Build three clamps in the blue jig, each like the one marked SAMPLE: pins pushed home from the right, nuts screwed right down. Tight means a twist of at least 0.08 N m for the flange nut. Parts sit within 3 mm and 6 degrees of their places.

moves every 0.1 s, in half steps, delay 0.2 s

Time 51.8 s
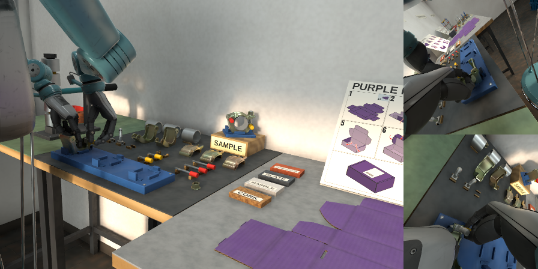C515 R426572488472588462577544546002t513542624i522562626m503556626e453508429 L403576493501600500407501536000t533422595i529390621m505460564e315501504

hold
hold
Rt502508497i499493498m500499499
Rt501503499i500498499m500500499
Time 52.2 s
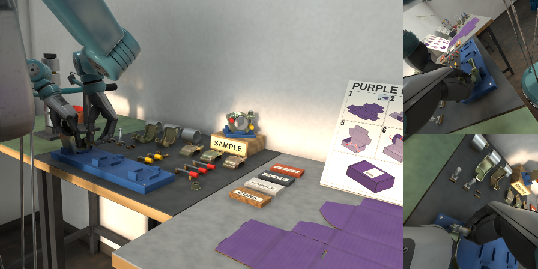C515 R426572488471588463576545547002t513541624i522561626m504554625e455507429 L403576493501600500407501536000t533422595i529390621m505460564e315501504

Rt500499500i500501500m500501500
Rt500499500i500501500m500501500
Rt500498500i500502500m500502500
Rt500498500i500502500m500503500
Rt501493500i500505500m500508500
Rt502492500i499503499m500508500
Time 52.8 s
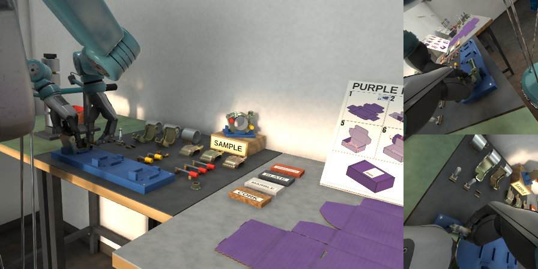C515 R426572488471588463576545547006t513538624i523563626m504556625e455507429 L403576493501600500407501536000t533422595i529390622m505460564e315501504

Rt502494500i499500499
Ri499497499m500501500
R502498499i499497500 L498504501
R515490489e524494494 L495490503
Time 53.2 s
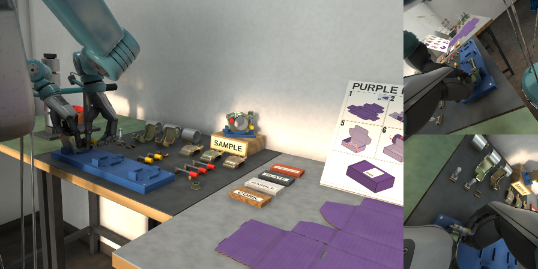C515 R426572488471588463576545547019t515531624i522566625m504564625e455507429 L403576493501600500407501536000t533422595i529390621m505460564e315501504

R527476482e546486491 L493470502i500504501
R530450479e552480491 L492440506i500502500
R526430478 L487418511i500498499
R539430471 L472414522i500496499
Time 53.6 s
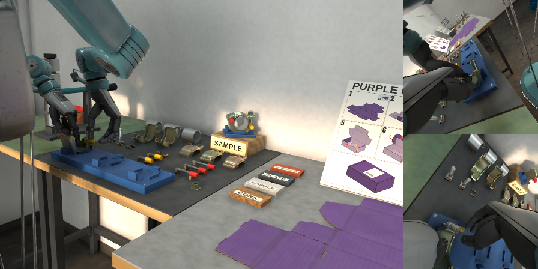C515 R430568485471588463576544547017t515531624i521563625m504563625e459506428 L402572493500600500407500536000t533422595i529394623m505460564e314500505

R553444462e571470473 L460424529
R568468452e576470460 L457450530
R576486445e570484446 L462476527
R574494445e561494441 L477494517
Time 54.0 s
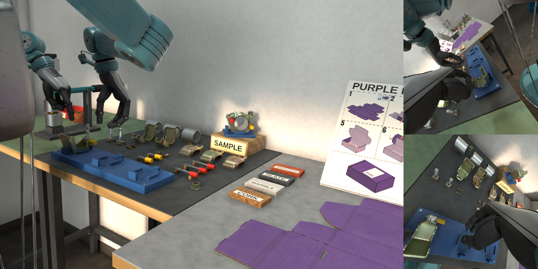C515 R437556480471589464576544547017t515531624i521563625m504563625e472501424 L397556497500600501407500536000t533422595i529390622m505460564e306491507

R566496451e552494443
R553498462e536492456
R538500475 L500500500
R518500486
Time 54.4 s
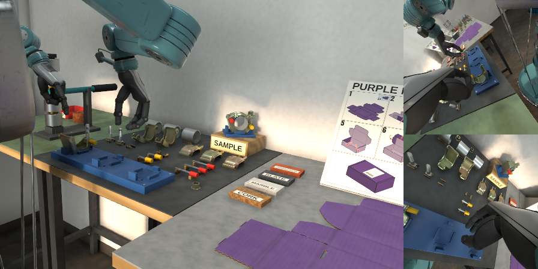C515 R454553468471588463576544547017t515531624i521563625m504563625e486498412 L392553501500600500407500536000t533422595i529390622m505460564e302487507

hold
hold
hold
B500499497
B503496487
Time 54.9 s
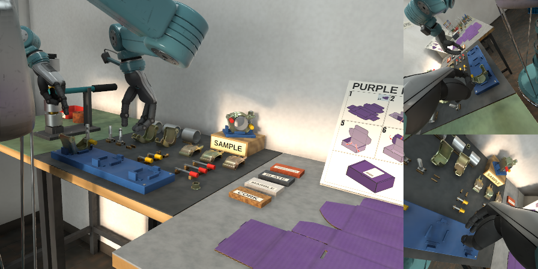C515 R458553465471588463576545547017t515531624i521563625m504563625e489497407 L392553501500600500407499536000t533422595i529390622m505460564e302487507

R502500501 B506493473
B510489459
B512486447
B514484439
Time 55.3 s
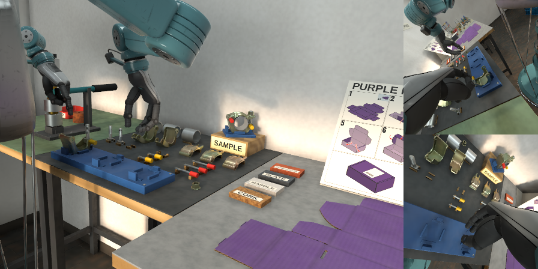C515 R460553463470588464578544545017t515531624i521563625m504563625e491497403 L395553501500600500408500539000t533422595i529390622m505460564e308487510

B515482433
B516481429
B515481429
B515482433
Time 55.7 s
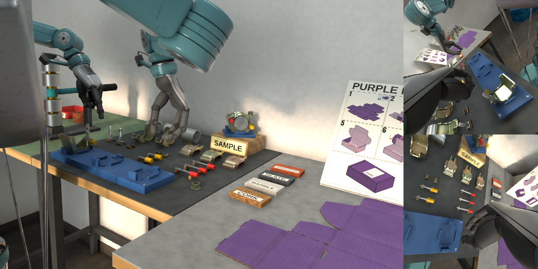C515 R481553446464588470585544529017t515531624i521563625m504563625e499497382 L425553496500600500417499556000t533422595i529390622m505460564e339487521

B514483439
B512486447
B509489457
B506492470
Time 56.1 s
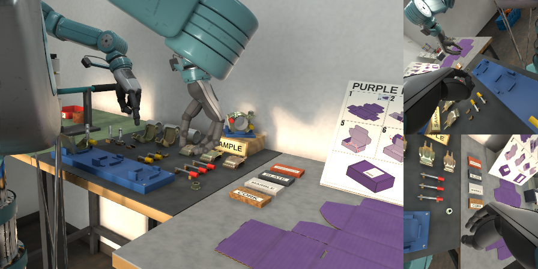C515 R499553423458588479589545510017t515531624i521563625m504563625e503497357 L455553484500600501431499572000t533422595i529390622m505460564e376487527

B503496485
hold
hold
B500500500
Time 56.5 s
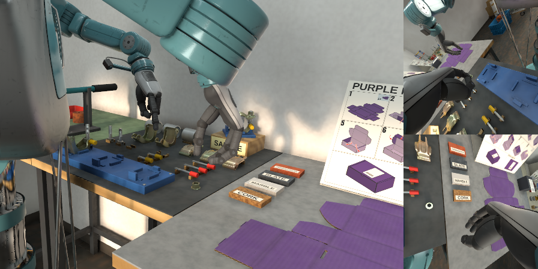C515 R506553411456588483589545501017t515531624i521563625m504563625e503497346 L467553476500600501438499579000t533422595i529390622m505460564e393487527

Lt500506508i498501501m500500501
Lt497528524i493502501m501499503
Lt491556531i491503502m501499505
Lt485578521i492504502m501498508
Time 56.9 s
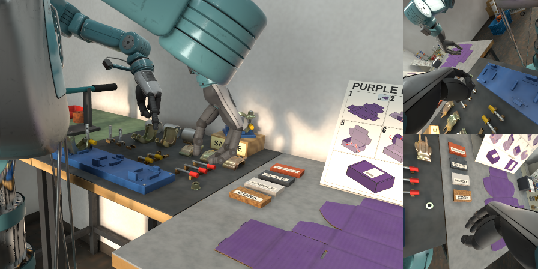C515 R506553411456588483589545501017t515531624i521563625m504563625e503497346 L467553476500600501438499579000t533423596i528390622m505460564e393487527

Lt487557509i493503501m500498507
Lt490540497m500498505
Lt495519496i497501500
Lm500499501
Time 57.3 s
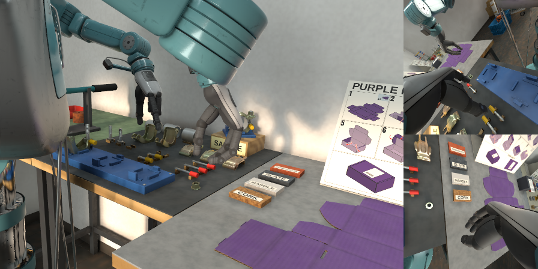C515 R506553411456588483590545501017t515531624i521563625m504563625e503497346 L467553476500600501438499579053t520494627i518393624m506458572e393487527

hold
hold
hold
L497504526t500497501i500504501
L494506554502498499500t500491501i500510501
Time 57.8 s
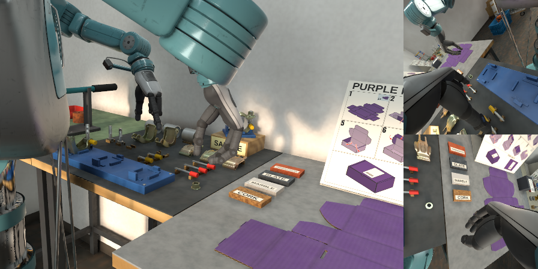C515 R506553411456588483590545501017t515531624i521563625m504563625e503497346 L467553476500600501438499579071t515512623i515396624m506457574e393487527

L490510580t500489501i500512500
L488514594503498497500t500488500i500509499
L488514602503496497500t500490497i500509491
L488514604503496497500t500490493i500506493
